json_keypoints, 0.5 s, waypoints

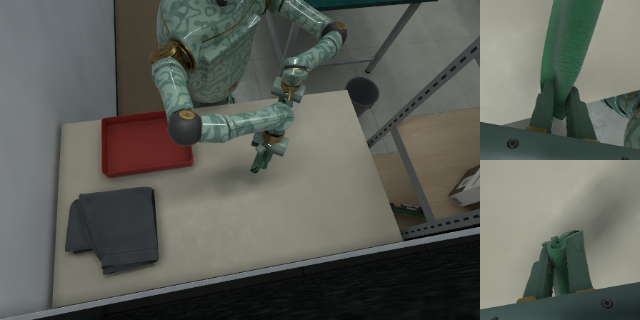R 497 -219 194, 12 -31 -94, -93 -36 0, 16. L 403 13 191, 0 0 -100, -93 -36 0, 15. Base. Camera 648 -593 1136, -21 31 -93, 75 66 6
{"right": {"points": [482.7, -181.1, 307.3, 514.0, -212.1, 194.2, 480.3, -225.2, 194.2]}, "left": {"points": [403.1, 13.3, 311.4, 387.3, 7.1, 191.3, 419.7, 19.7, 191.4]}, "base": [0.0, 0.0, 0.000]}

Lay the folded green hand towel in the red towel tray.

{"right": {"points": [482.2, -182.7, 307.9, 510.9, -214.6, 194.8, 482.1, -225.8, 194.9]}, "left": {"points": [402.4, 12.4, 311.9, 388.9, 7.4, 191.9, 416.8, 18.1, 192.0]}, "base": [-21.2, -0.1, -0.139]}
